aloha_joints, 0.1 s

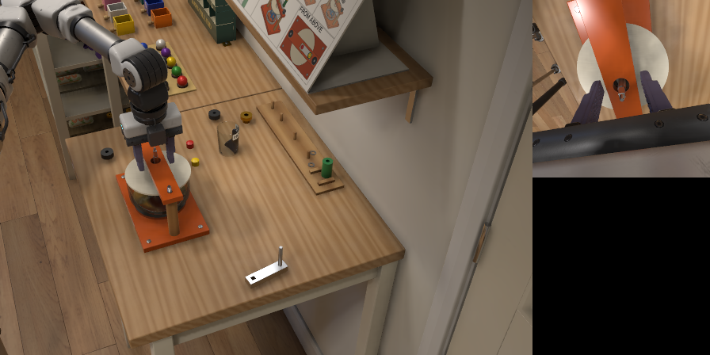R joints -68 98 82 137 80 92 21, 564 2 131, 1 5 -100, 100 -1 1, 52. Torso joints 664. Base. Camera 344 -1037 1028, 30 68 -67, 92 -40 2
[-1.186, 1.707, 1.424, 2.394, 1.394, 1.614, 0.362, 0.47, 0.664, 0.000, 0.000, 0.000]

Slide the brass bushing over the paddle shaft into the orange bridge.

[-1.186, 1.707, 1.424, 2.393, 1.394, 1.614, 0.362, 0.47, 0.664, 0.000, 0.000, 0.000]
